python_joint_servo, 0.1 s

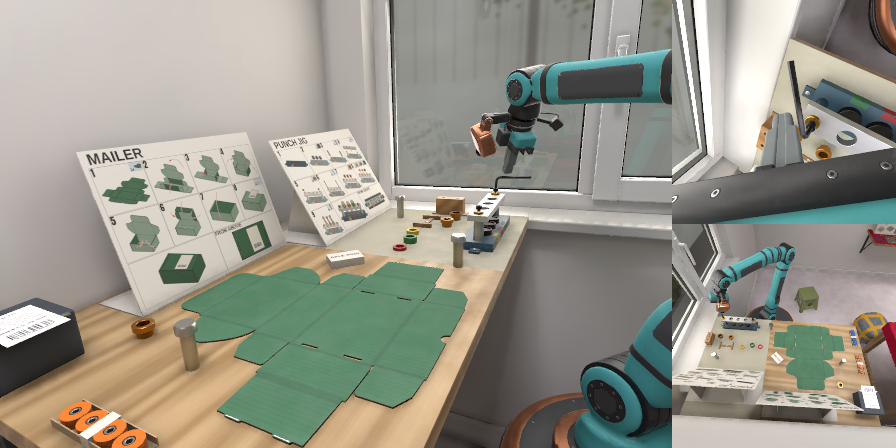R joints 43 -28 117 -8 67 -71, 336 -295 149, 21 -37 -90, -45 78 -43, 0. Camera 228 881 331, 46 -85 -27, -89 -46 -7
arm.servo_j([0.751, -0.482, 2.037, -0.139, 1.168, -1.245])
arm.gripper.move(0.000)

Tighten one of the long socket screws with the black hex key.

arm.servo_j([0.823, -0.311, 1.890, -0.016, 1.509, -1.345])
